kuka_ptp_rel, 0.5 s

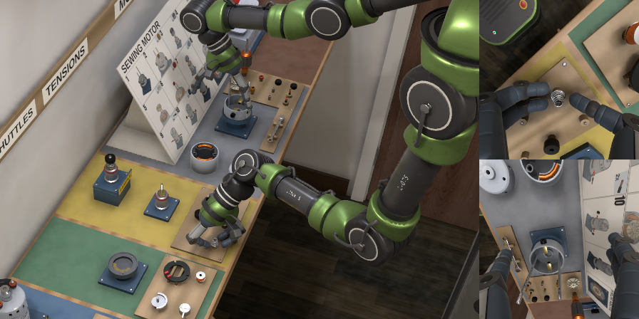R joints 2 48 28 -1 -116 -2, 637 -242 128, 0 0 -100, 100 0 0, 126, tips 0 -75 146, 12 74 147, -12 74 147. L joints -24 2 79 -44 -72 -96, 485 127 12, 3 5 -100, 66 75 6, 24, tips 0 21 129, 12 -20 130, -12 -20 131. Torso joints 816. Camera 64 1217 1441, 23 -67 -70, -92 -39 7

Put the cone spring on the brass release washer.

R: PTP_REL {A1 0.00, A2 0.06, A3 -0.13, A4 0.00, A5 0.06, A6 0.00}
L: PTP_REL {A1 -0.04, A2 0.04, A3 -0.11, A4 -0.01, A5 0.02, A6 0.07}
L: GRIP(13.7)
L: SET_thumb({thumb_x 0.0, thumb_y -4.9, thumb_z -0.1})
L: SET_index({index_x 0.0, index_y 4.7, index_z 0.1})
L: SET_middle({middle_x 0.0, middle_y 6.4, middle_z -0.9})
